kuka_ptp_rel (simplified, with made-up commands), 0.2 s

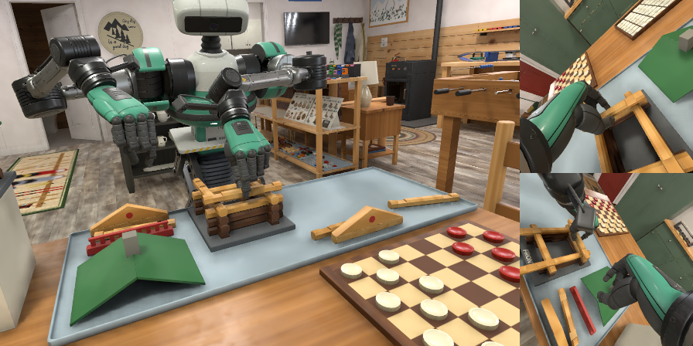R joints 91 70 -62 99 93 -69 -7, 574 -295 180, 0 0 -100, 82 57 0, 12, tips 15 28 125, 15 66 126, 6 43 74, -10 40 66, -22 39 59. L joints 104 0 -91 70 54 -76 74, 626 -118 98, 2 0 -100, -100 1 -2, 6, tips 15 -33 124, 16 -61 126, 6 -46 62, -10 -42 56, -22 -41 51. Torso joints 153. Base. Camera 1216 -326 340, -88 36 -32, 40 91 -6

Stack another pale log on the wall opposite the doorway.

R: GRIP(12.3)
L: PTP_REL {A1 0.03, A2 -0.66, A3 -0.38, A4 -0.39, A5 -0.83, A6 -0.95, A7 1.56}
L: GRIP(0.0)
L: SET_little({little_x -0.4, little_y -1.0, little_z -0.1})
